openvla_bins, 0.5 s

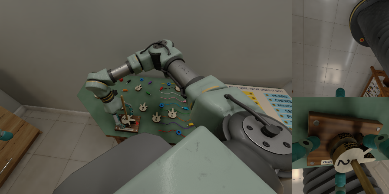R -116 115 619, 33 71 62, 85 5 -52, 71, tips 0 -41 146, 38 22 147, -39 22 147. L -381 122 232, 0 64 77, 83 -43 36, 142, tips 0 82 147, 71 -41 147, -71 -41 147. Base. Head -34 50. Camera 597, 0 -64 -77

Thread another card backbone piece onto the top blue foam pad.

123 119 123 128 127 127 137 128 122 129 128 128 128 128 128 128 128 128 128 128 128 128 255 128 128 128 128 128 128 128 128 128 128 128 128 128 128
